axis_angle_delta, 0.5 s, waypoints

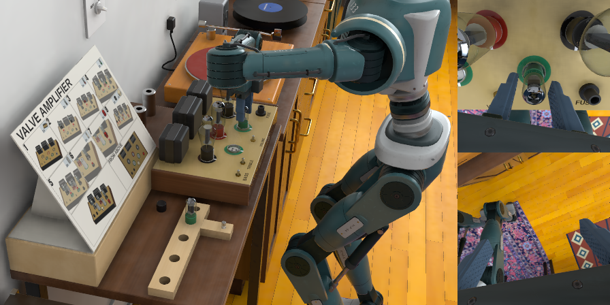R 243 -409 1072, 0 0 -100, 0 -100 0, 110. L 364 130 877, 0 0 -100, -3 -100 0, 39. Base. Camera -240 1680 1848, 32 -77 -55, -91 -41 4

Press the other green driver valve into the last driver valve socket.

right position: 0.0 0.0 0.0
left position: -3.2 4.5 5.4; rotation: 0.01 -0.01 1.00 9.9
base: 0.0 0.0 0.0
